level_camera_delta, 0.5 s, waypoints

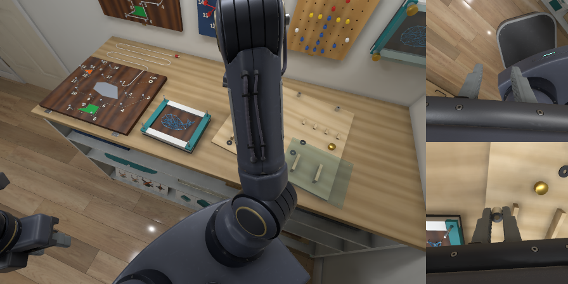R 93 587 549, 0 100 0, 95 0 -32, 15. L -327 468 42, 0 100 0, 96 0 28, 40. Base. Head -36 58. Camera 689, 0 85 53, 100 0 0

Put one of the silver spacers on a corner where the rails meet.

R390505482500500500494 L500500500 B500500500 E500500
